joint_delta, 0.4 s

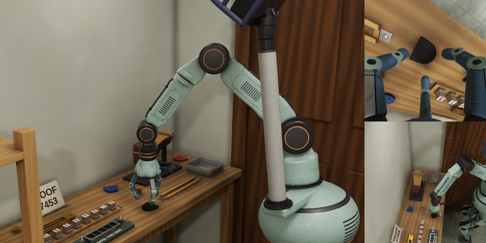R joints -36 36 103 -9 35 -51, 386 299 49, 0 0 -100, -7 100 0, 64, tips 0 -40 147, 35 20 146, -34 20 146. Torso joints 265. Camera -816 1439 827, 64 -71 -29, -74 -67 0

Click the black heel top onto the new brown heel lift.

R502518498499484500500t500500500i501500500m500500500
